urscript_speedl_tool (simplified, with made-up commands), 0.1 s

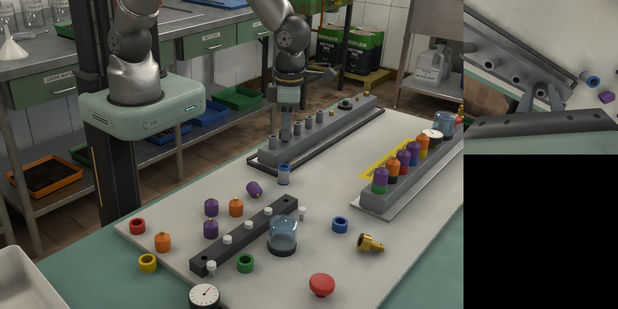R 124 461 954, 0 100 0, -9 0 -100, 27. Camera 542, 0 48 88, 100 0 0

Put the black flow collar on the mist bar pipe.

speedl(in_tool([0.000, -0.001, 0.022, 0.00, 0.00, 0.00]), a=5)
rq_move(255)
